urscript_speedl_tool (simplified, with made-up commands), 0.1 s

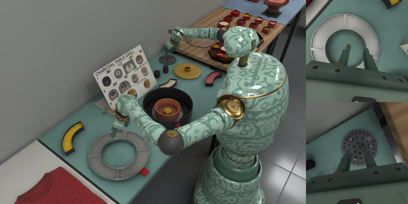R 115 1058 1706, -26 91 33, 79 0 62, 34. L -186 990 888, -38 92 5, 11 -1 99, 34. Base. Camera 1130, 0 67 74, 100 0 0

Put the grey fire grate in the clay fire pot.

right: speedl(in_tool([-0.007, 0.015, 0.081, -0.04, 0.03, 0.03]), a=5)
right: rq_move(176)
left: speedl(in_tool([0.006, -0.001, -0.001, 0.00, 0.00, 0.00]), a=5)
left: rq_move(176)
set_base([0.000, 0.000, 0.00])
